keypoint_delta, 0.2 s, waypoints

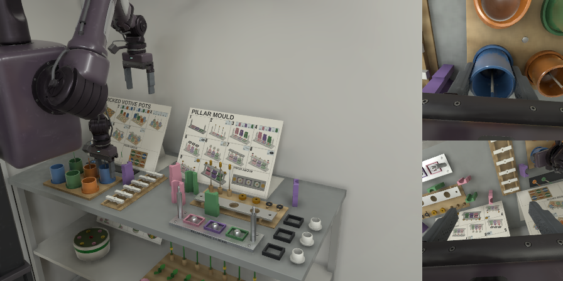R -255 308 1297, 0 100 0, -75 0 67, 110. L -447 684 1396, 0 100 1, -87 0 49, 55. Base. Camera 729, -1 37 93, 100 3 0

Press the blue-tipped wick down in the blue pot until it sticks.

R500500500500500501500500501 L500502500503500497495501501 B500501500
